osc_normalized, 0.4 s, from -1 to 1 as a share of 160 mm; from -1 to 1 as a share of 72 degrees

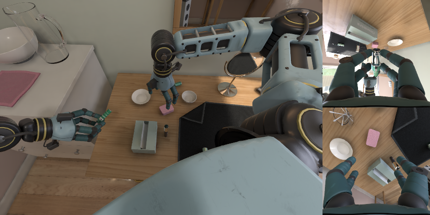R 393 -213 187, 0 0 -100, -98 -21 0, 88, tips 19 -52 132, 19 52 131, -19 52 131, -19 -53 132. L 400 51 201, 7 -72 -69, 99 11 -2, 14, tips 19 15 130, 19 -15 130, -19 -17 130, -19 16 130. Base. Head -31 57. Camera 113 -36 622, 46 -28 -84, -52 -85 0

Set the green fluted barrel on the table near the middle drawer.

[0.181, -0.233, -0.076, -0.003, -0.004, 0.464, 0.02, 0.000, 0.084, 0.000, 0.000, -0.081, 0.000, 0.000, -0.081, 0.000, 0.000, 0.076, 0.000, 0.000, 0.000, 0.000, 0.000, 0.000, 0.000, 1.00, 0.000, 0.000, 0.000, 0.000, 0.000, 0.000, 0.000, 0.000, 0.000, 0.000, 0.000, 0.000, 0.000, 0.000, 0.000, 0.000, 0.000]
